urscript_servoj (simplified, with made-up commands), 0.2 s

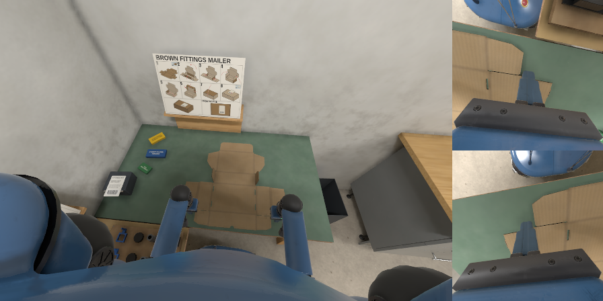R joints -3 -16 107 0 -92 -1, 334 -202 54, 0 0 -100, -6 100 0, 0. L joints 0 -19 110 0 -91 2, 313 218 53, 0 0 -100, -5 100 0, 0. Torso joints 800. Base. Head 8 55. Camera 101 10 915, 57 8 -82, 14 -99 0
right: servoj([-0.0509, -0.2765, 1.8757, 0.0030, -1.5994, -0.0098])
right: rq_move(255)
left: servoj([0.0065, -0.3341, 1.9184, -0.0025, -1.5878, 0.0434])
left: rq_move(255)
set_torso([0.800])
set_base([0.000, 0.000, 0.0000])
set_head([0.1408, 0.9602])

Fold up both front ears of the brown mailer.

right: servoj([-0.0506, -0.2695, 1.8036, 0.0029, -1.5347, -0.0101])
right: rq_move(254)
left: servoj([0.0050, -0.3314, 1.8467, -0.0025, -1.5191, 0.0451])
set_base([0.000, 0.000, -0.0003])
set_head([0.1390, 0.9600])
